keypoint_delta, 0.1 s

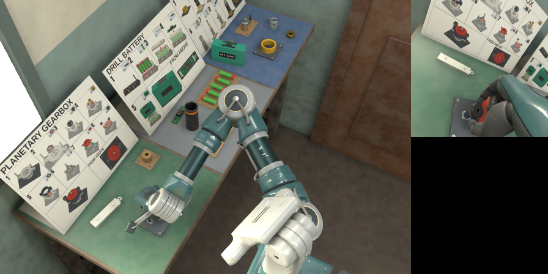R -191 1179 572, 0 100 0, -62 0 78, 18, tips 15 23 124, 15 71 125, 7 43 74, -10 40 66, -22 39 60. Base. Camera 1265, -1 81 59, 100 2 0

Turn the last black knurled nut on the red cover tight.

R502500501512501511483501487t500500500i500500500m500500500r500500500l500500500 B500500500
